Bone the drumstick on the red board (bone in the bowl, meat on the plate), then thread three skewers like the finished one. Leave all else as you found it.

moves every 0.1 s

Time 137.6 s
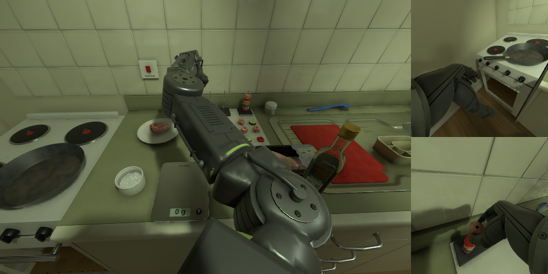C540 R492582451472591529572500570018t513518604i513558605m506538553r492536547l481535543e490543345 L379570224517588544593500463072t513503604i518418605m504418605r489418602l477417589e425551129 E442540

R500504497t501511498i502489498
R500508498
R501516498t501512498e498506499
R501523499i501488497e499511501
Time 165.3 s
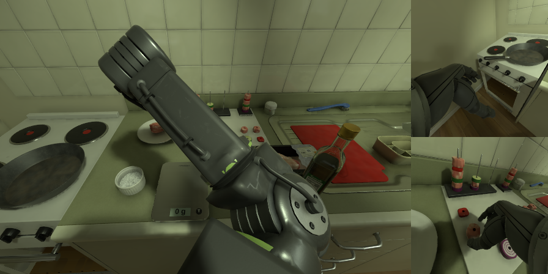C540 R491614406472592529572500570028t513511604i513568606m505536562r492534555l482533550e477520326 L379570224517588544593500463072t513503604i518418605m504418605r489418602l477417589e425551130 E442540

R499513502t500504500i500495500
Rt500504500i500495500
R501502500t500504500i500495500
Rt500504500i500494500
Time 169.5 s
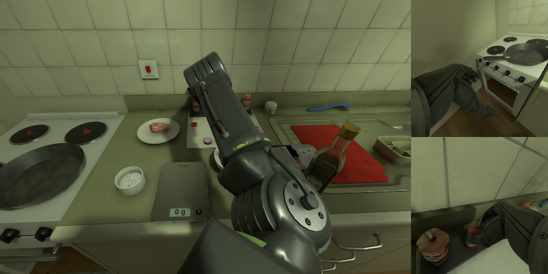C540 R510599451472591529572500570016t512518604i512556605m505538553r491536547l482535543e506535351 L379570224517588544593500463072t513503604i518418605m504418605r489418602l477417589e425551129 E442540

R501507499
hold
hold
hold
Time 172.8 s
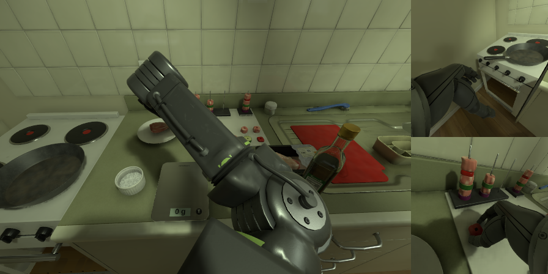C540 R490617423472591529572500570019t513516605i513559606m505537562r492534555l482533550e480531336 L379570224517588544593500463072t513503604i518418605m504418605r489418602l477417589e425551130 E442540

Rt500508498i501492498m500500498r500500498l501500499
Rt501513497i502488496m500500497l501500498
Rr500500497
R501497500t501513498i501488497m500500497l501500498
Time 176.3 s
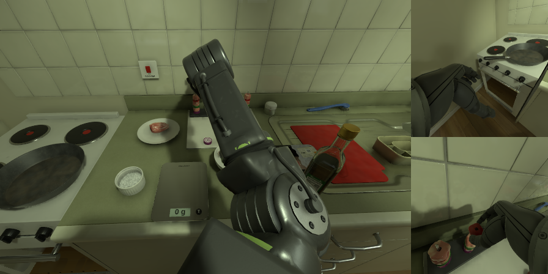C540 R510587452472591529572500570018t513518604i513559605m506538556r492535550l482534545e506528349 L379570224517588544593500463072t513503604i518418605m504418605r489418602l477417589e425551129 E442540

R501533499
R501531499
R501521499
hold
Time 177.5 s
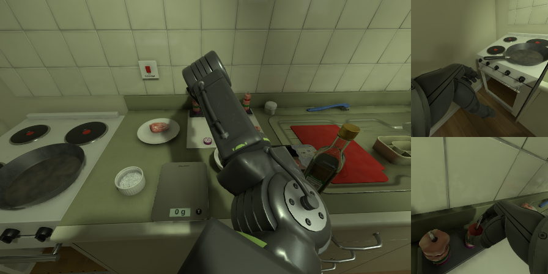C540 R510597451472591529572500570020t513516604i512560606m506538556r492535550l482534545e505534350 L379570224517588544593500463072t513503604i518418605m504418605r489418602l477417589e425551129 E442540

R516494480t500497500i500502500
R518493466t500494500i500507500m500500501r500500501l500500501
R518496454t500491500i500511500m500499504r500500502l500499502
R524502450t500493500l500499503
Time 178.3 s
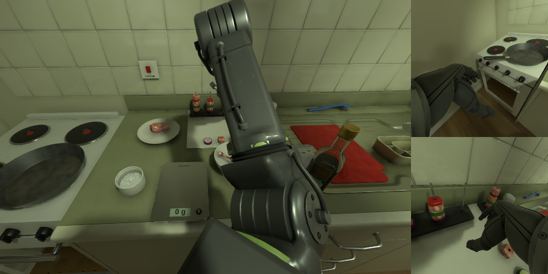C540 R530600425471591529572500570035t512507604i512572606m506537562r492535553l482533550e512511342 L379570224517588544593500463072t513503604i518418605m504418605r489418602l477417589e425551129 E442540

R550516464m500500501r499500502
R549515464
R547515465e544494497
R538516471r500499501e538499499
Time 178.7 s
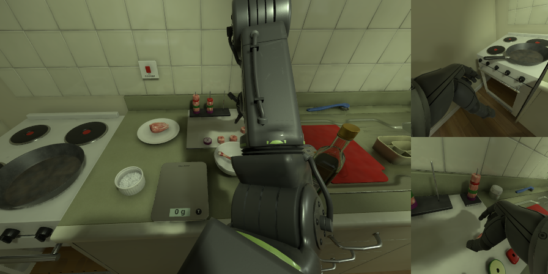C540 R547605413471591529571500570035t512507604i512572606m506537562r491535555l482533550e527507341 L379570224517588544593500463072t513503604i518418605m504418605r489418602l477417589e425551130 E442540

R528516479
R515511488
R507506495
R502501498
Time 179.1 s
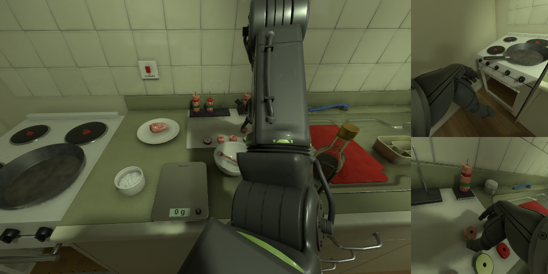C540 R552609409471591529571500570035t512507604i512572606m506537562r491534556l482533550e534508341 L379570224517588544593500463072t513503604i518418605m504418605r489418602l477417589e425551130 E442540

hold
hold
hold
hold
R499507502t500505500i500496500
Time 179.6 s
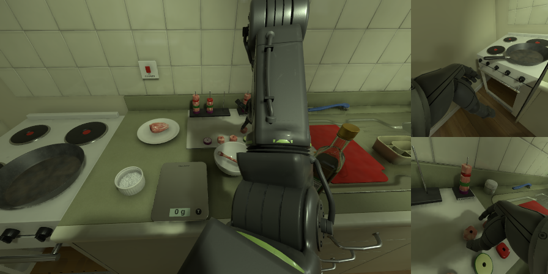C540 R552609409471591529572500570035t512507604i512572606m506537562r491534556l482533550e535508341 L379570224517588544593500463072t513503604i518418605m504418605r489418602l477417589e425551130 E442540

R497515503
R497519504t500505500
R498517503t500504500i500496500
R499512501t500504500i500495500
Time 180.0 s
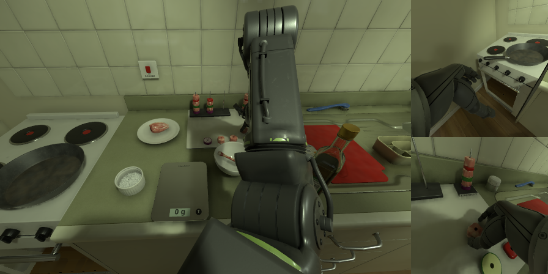C540 R551616410472592528572500570026t513513604i512567606m506537562r491534556l482533550e534512344 L379570224517588544593500463072t513503604i518418605m504418605r489418602l477417589e425551129 E442540

R500507500t500504500i500495500
Rt500504500i500494500
Rt500504500i500494500
Rt500504500i500493500
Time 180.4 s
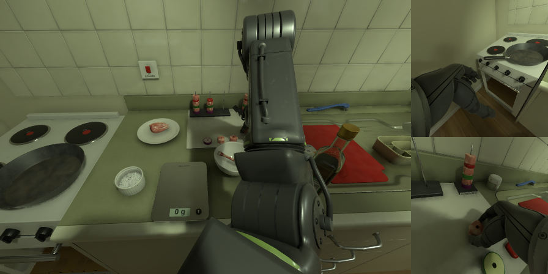C540 R551617410472591529572500570019t513517604i512561606m506537562r491534556l482533550e534514346 L379570224517588544593500463072t513503604i518418605m504418605r489418602l477417589e425551130 E442540

Rt500504500i500493500
Rt500502500i501496499
Rt500507499i501492498m500500499r500500499l500500499
Rt501512497i502489496m500500497r500500497l500500498
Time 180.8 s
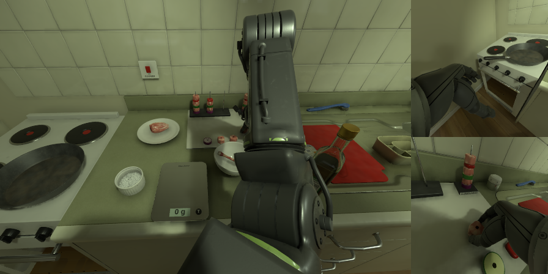C540 R551617410472591529572500570017t513517605i513557605m506537562r491534555l482533550e534514345 L379570224517588544593500463072t513503604i518418605m504418605r489418602l477417589e425551130 E442540

R500497499t501513497l501500498
R499485500t501514497i502488497m500500497l501500498
R497470503m500500497r500500498l501501498
R490458510r500500498
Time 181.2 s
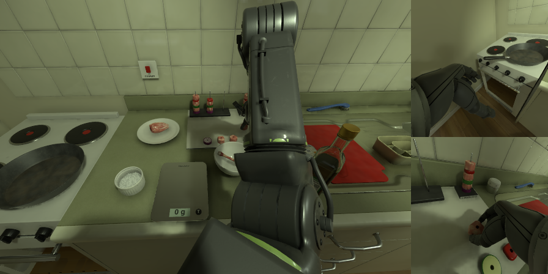C540 R550611411471591529572500570015t513519604i513557605m506537558r491534552l482534547e533511343 L379570224517588544593500463072t513503604i518418605m504418605r489418602l477417589e425551129 E442540

R482454518i501487497m500500497r500500498l500500498
R474457526
R468462533m500500497r500500498l500500498
R465467537
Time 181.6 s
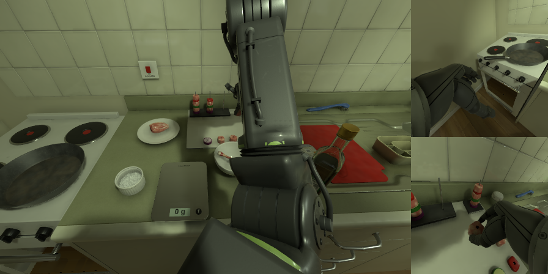C540 R541596421472592529572500570015t513519604i513557605m506537555r492534550l482534545e525505340 L379570224517588544593500463072t513503604i518418605m504418605r489418602l477417589e425551130 E442540

R464468538
R463468537m500501499r500501498l500501498
R464468537e473513504
R463469537
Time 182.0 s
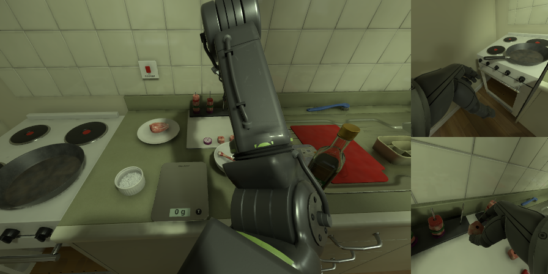C540 R528585434472592528572500570016t513519604i512557605m506538553r492534548l482535543e515508340 L379570224517588544593500463072t513503604i518418605m504418605r489418602l477417589e425551129 E442540

R463472538
R461481539
R463491538m500500499r500501499
R470501531
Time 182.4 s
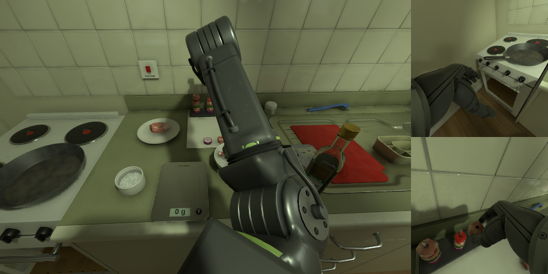C540 R516579446472592528572501570016t513519604i512557605m506538553r492535547l482535543e508518345 L379570224517588544593500463072t513503604i518418605m504418605r489418602l477417589e425551130 E442540

R480507522
R490506511
R497503504
hold
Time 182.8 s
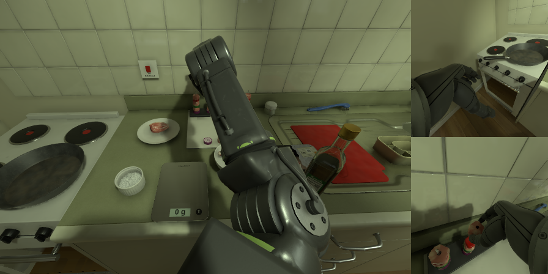C540 R510582452472592528572501570016t513519604i512557605m506538552r492535547l482535543e507526348 L379570224517588544593500463072t513503604i518418605m504418605r489418602l477417589e425551129 E442540

hold
hold
R500500498
R500501497
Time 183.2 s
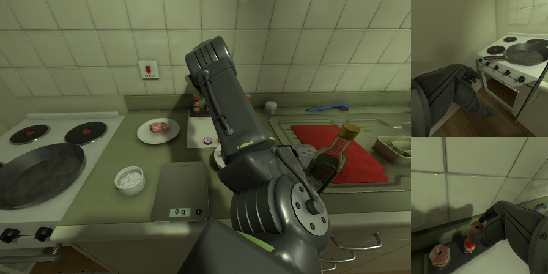C540 R510582452472591529572500570016t513519604i512557605m506538552r492535547l482535543e507526349 L379570224517588544593500463072t513503604i518418605m504418605r489418602l477417589e425551129 E442540

R500503497
R501507498
R501516499
R501524499
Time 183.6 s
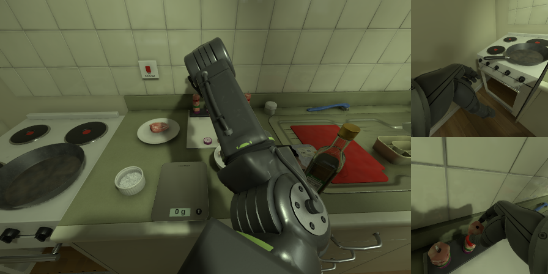C540 R510584452472591529572500570016t513519604i512557605m506538552r492535547l482535543e507527349 L379570224517588544593500463072t513503604i518418605m504418605r489418602l477417589e425551129 E442540

R501527499
R501525499
R501516499
R501508498
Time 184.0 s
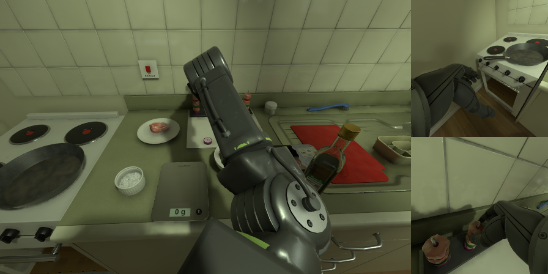C540 R510594452472592529572500570016t513519604i512557605m506538552r492535547l482535543e506531350 L379570224517588544593500463072t513503604i518418605m504418605r489418602l477417589e425551129 E442540

hold
hold
hold
hold
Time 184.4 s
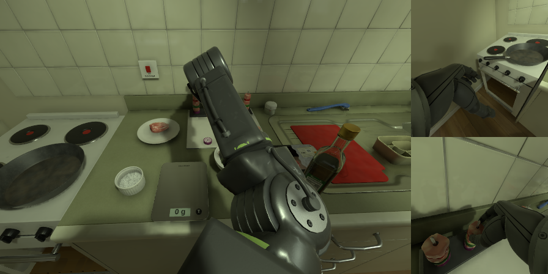C540 R510594451472591529572500570016t513519604i512557605m506538552r492535547l482535543e506532350 L379570224517588544593500463072t513503604i518418605m504418605r489418602l477417589e425551129 E442540

hold
hold
R501498499
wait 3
R501500499t500510498i501491498r500501500
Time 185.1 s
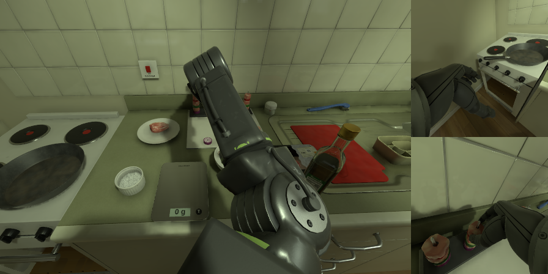C540 R510594451472591529572500570016t513519604i512557605m506538552r492535547l482535543e506532350 L379570224517588544593500463072t513503604i518418605m504418605r489418602l477417589e425551129 E442540

Rt500503499i500497499r500501500
Rt500499500i500501500r500499500
R502498497t500499500i500501500r500499500
R509495489t500498500i500501500
R516493479t500498500i500502500
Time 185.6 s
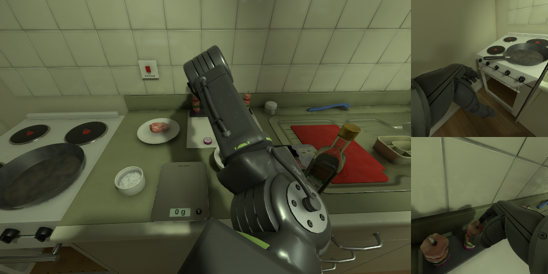C540 R511593451471591529572500570019t513517604i512559606m506538552r492535547l482535543e506530349 L379570224517588544593500463072t513503604i518418605m504418605r489418602l477417589e425551129 E442540

R517494463t500494500i500507500m500500502r500500501l500500501
R513497450t500490500i500512500m500499505r500498502l501498502
R505504441t500490500i501512500m500499507r500499505l500499503
R498511438t500494500i501507500m500499506r500499503l501498504
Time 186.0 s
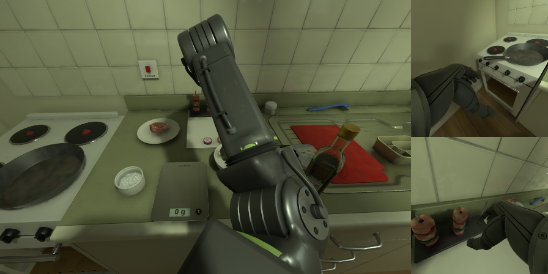C540 R515593436471591529571500570033t513508605i512570606m506537557r492534549l482533544e504515342 L379570224517588544593500463072t513503604i518418605m504418605r489418602l477417589e425551129 E442540

R493516437t500498500m499500505r500500503l500499505
R491519438r500501503
R490521438r500501503
R490521438m500500501r500500503
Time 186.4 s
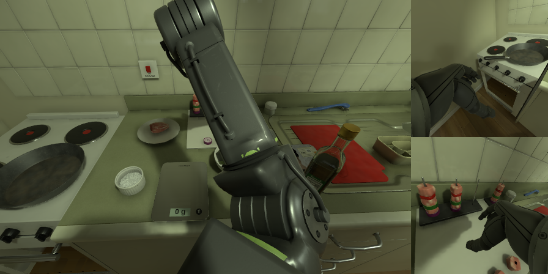C540 R513599415471591530572500570036t513506604i513572606m505537562r492534553l482532549e497507333 L379570224517588544593500463072t513503604i518418605m504418605r489418602l477417589e425551130 E442540

R490521438
R490521440e479496482
R492521451l500500501e483501488
R495520465
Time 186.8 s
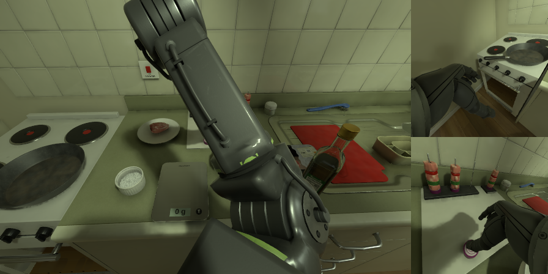C540 R509606395472591530572500570036t513506605i513572606m505536562r492534555l482532550e490506327 L379570224517588544593500463072t513503604i518418605m504418605r489418602l477417589e425551130 E442540

R498514481
R500507492
hold
hold
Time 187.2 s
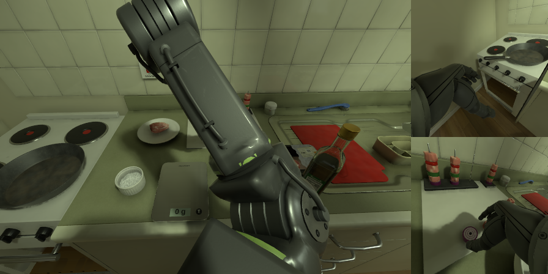C540 R508610390472591529572500570036t513506605i513572606m505536562r492534555l482532550e488507326 L379570224517588544593500463072t513503604i518418605m504418605r489418602l477417589e425551130 E442540

R501500499
R501501500t500503500i500499500
R499508502t500505500i500497500
R498515504
R497519504t500504500i500497500
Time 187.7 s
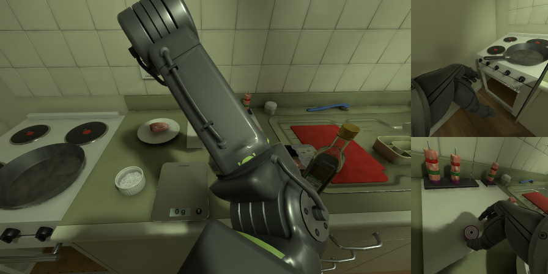C540 R508612390472591529572500570031t513510605i513570606m505536562r492534555l482532550e487509328 L379570224517588544593500463072t513503604i518418605m504418605r489418602l477417589e425551130 E442540

R498518503t500504500i500496500
R499513502
R500508501t500504500i500495500
R501503500t500504500i500495500
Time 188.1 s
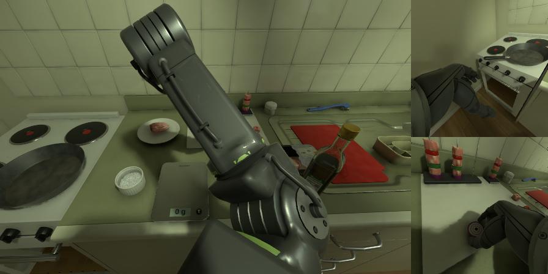C540 R507617391472591529572500570026t513513605i513567606m505536562r492534555l482532550e486514330 L379570224517588544593500463072t513503604i518418605m504418605r489418602l477417589e425551129 E442540

Rt500504500i500494500
Rt500504500i500494500
Rt500502499i500496499
Rt500507499i500492498m500500499r500500499l501501498
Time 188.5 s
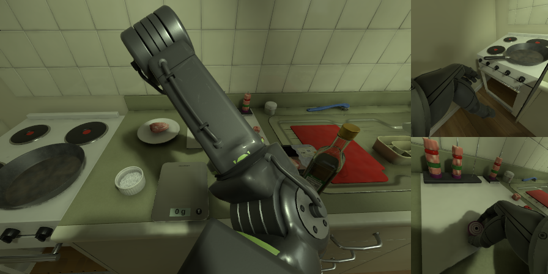C540 R507617391472591529572500570021t513515605i513562606m505536562r492534555l482532550e485514330 L379570224517588544593500463072t513503604i518418605m504418605r489418602l477417589e425551130 E442540

R501497500t500512498i501489497m500500497r500500497
R502483501i501489498
R503468505t501514498i502489498m500500497l500500498
R507457517i501489498m500500497r500500498l500500498
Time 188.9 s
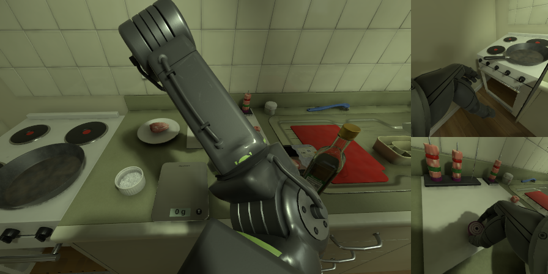C540 R507614391472591529572500570019t513516604i513561605m505537560r492534553l483533548e487510328 L379570224517588544593500463072t513503604i518418605m504418605r489418602l477417589e425551129 E442540

R512454530r500500498
R517459543t501512497i501488497m500500497r500500498l500500498
R520465551
R521469555m500500498r500500498l500501498
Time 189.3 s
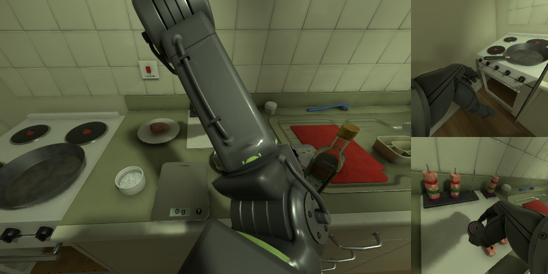C540 R512598405471592528571501570019t513517604i513561605m505537556r492534550l482533546e495503328 L379570224517588544593500463072t513503604i518418605m504418605r489418602l477417589e425551130 E442540

R521470556m500500498r500500498
R521470556
R521470555m500501498r499501498l500501498
R521470555e524516523
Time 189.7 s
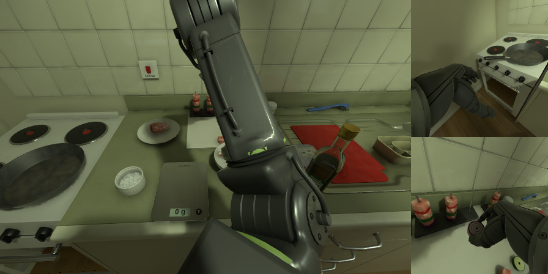C540 R518588424471592528571501570019t513517604i513560605m505537554r492534548l482534544e506505335 L379570224517588544593500463072t513503604i518418605m504418605r489418602l477417589e425551129 E442540

R521472556
R521480558
R520490557t500512498r500501500
R518501547
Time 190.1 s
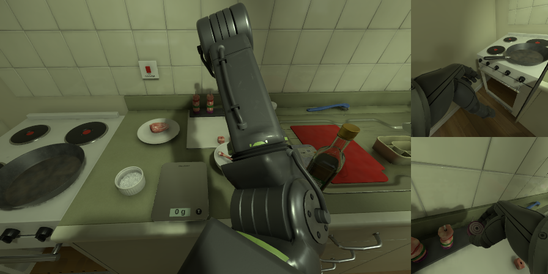C540 R525581442472592528571501570019t513517604i513560605m505538553r491535547l482535543e515515345 L379570224517588544593500463072t513503604i518418605m504418605r489418602l477417589e425551130 E442540

R514507533
R508506518
hold
hold
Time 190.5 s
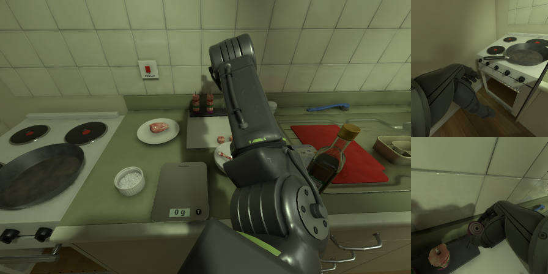C540 R529582453472592528572501570019t513517604i513560605m505538553r492535547l482535543e519525350 L379570224517588544593500463072t513503604i518418605m504418605r489418602l477417589e425551129 E442540

hold
hold
R500500498
R500501497
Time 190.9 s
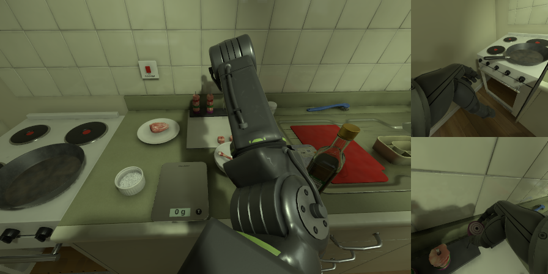C540 R529582453472591529572500570019t513517604i513560605m505538553r492535547l482535543e519525351 L379570224517588544593500463072t513503604i518418605m504418605r489418602l477417589e425551129 E442540

R499504497
R500509497
R500518498
R501528499
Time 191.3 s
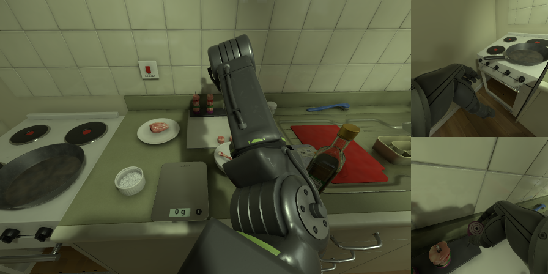C540 R528586453472591529572500570019t513517604i513560605m505538553r492535547l482535543e519526351 L379570224517588544593500463072t513503604i518418605m504418605r489418602l477417589e425551129 E442540

R501539499
R501547499
R501550499
R501550498
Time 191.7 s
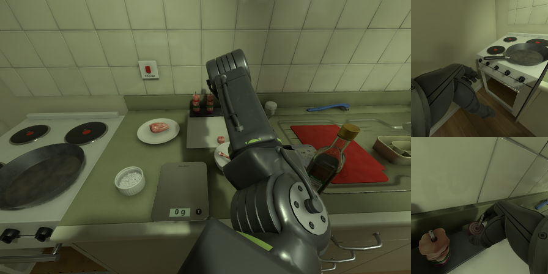C540 R528599453472592529571500570019t513517604i513560605m505538553r492535547l482535543e518534353 L379570224517588544593500463072t513503604i518418605m504418605r489418602l477417589e425551129 E442540

R501543498
R501534498
R501520498
hold
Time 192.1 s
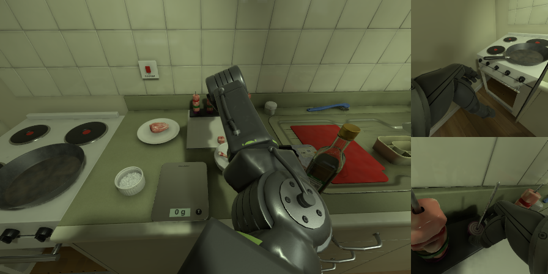C540 R529614452472592529572500570019t513517604i513560605m505538553r492535547l482535543e518543355 L379570224517588544593500463072t513503604i518418605m504418605r489418602l477417589e425551129 E442540

hold
hold
hold
Rt501509498i501491498
R500500499t500503500i500497500
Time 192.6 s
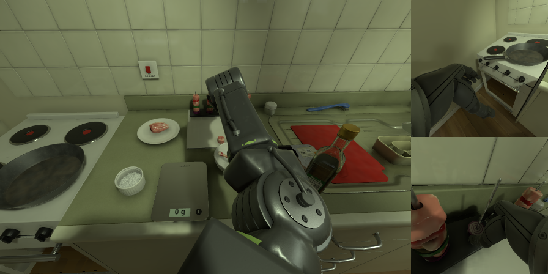C540 R528615452471591529572500570019t513517604i513561605m505538553r492535547l482535543e518543355 L379570224517588544593500463072t513503604i518418605m504418605r489418602l477417589e425551129 E442540

Rt500499500i500501500
R502499498t500499500i500501500
R509496490t500498500i500501500
R516492480t500498500i500502500
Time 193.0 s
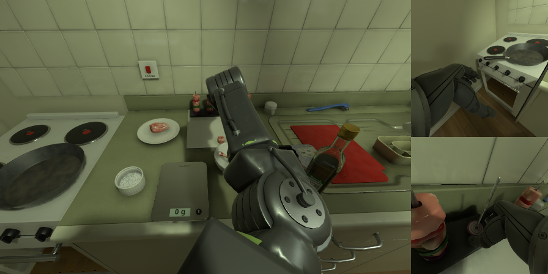C540 R529615452472591529572500570022t513515605i513563605m505538553r492535547l482535543e518542355 L379570224517588544593500463072t513503604i518418605m504418605r489418602l477417589e425551129 E442540

R517486465t500494500i500506500m500500501r500500501l500499501
R513482454500498500500t500492500i500508500m500499505
R506483447500493500500m500500505r500499505l500498504
R498487446500486500500m500500505r500499504
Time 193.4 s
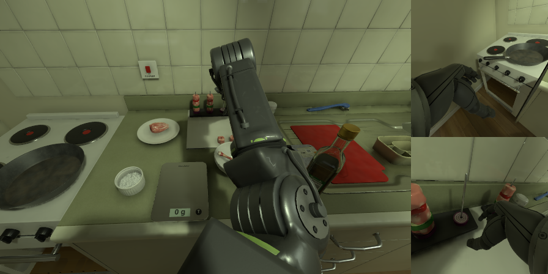C540 R533610440471591529571500571031t513509605i513569605m505537556r492535548l482534544e520524350 L379570224517588544593500463072t513503604i518418605m504418605r489418602l477417589e425551129 E442540

R494492449499481500500m500500505
R491496454499479500500i500501500r500500502
R491499457499478500500l501500501
R490499459499477500500m500500501r500500502
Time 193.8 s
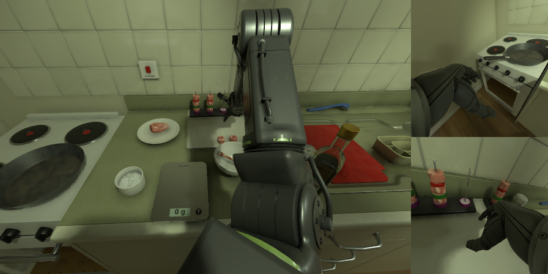C540 R531608422465591521551500586035t513507605i513571605m505537561r492534553l482533547e532512344 L379570224517588544593500463072t513503604i518418605m504418605r489418602l477417589e425551130 E442540

R489499458500477500500m500500501r500500502l501500501
R489499457500477501500l500500501e534488484
R489499451500480501500l500500501e516485484
R488499448499484500500r500500501l500500502e497482486
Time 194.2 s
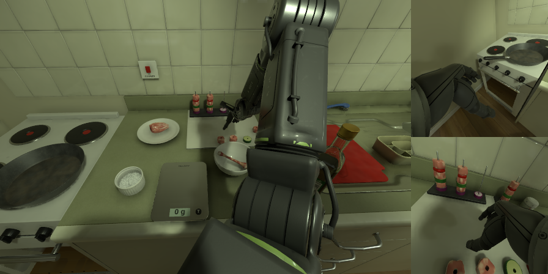C540 R527607409461591513530499595035t513507605i513571605m505537562r492534554l482533548e543506339 L379570224517588544593500463072t513503604i518418605m504418605r489418602l477417589e425551130 E442540

R489502453499490500500e481485491
R491506463e475491498
R495506478e481497501
hold
